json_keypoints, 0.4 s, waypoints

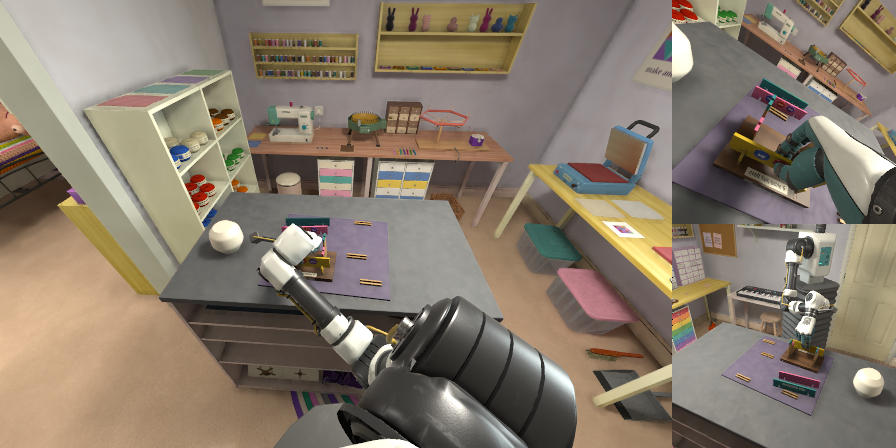R 451 -371 75, 11 -1 -99, 53 -85 6, 1, tips 14 35 124, 23 51 126, 6 52 125, -11 42 56, -22 42 51. Base. Head -49 41. Camera 41 -54 655, 49 -57 -66, -76 -65 1
{"arm": {"points": [437.7, -370.7, 194.5, 445.5, -362.4, 74.6, 456.7, -380.4, 75.9], "thumb": [14.2, 35.4, 123.5], "index": [22.8, 51.3, 125.7], "middle": [6.0, 52.1, 124.8], "ring": [-10.5, 42.3, 55.9], "little": [-22.2, 41.8, 50.6]}, "base": [0.0, 0.0, 0.000], "head": [-0.858, 0.718]}

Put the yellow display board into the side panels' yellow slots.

{"arm": {"points": [435.3, -368.8, 192.9, 445.4, -363.6, 73.0, 455.6, -380.7, 74.8], "thumb": [16.9, 56.0, 115.5], "index": [20.2, 39.2, 120.6], "middle": [5.3, 42.6, 119.7], "ring": [-9.8, 41.8, 56.1], "little": [-21.8, 41.7, 50.5]}, "base": [-0.3, 0.3, 0.000], "head": [-0.843, 0.721]}
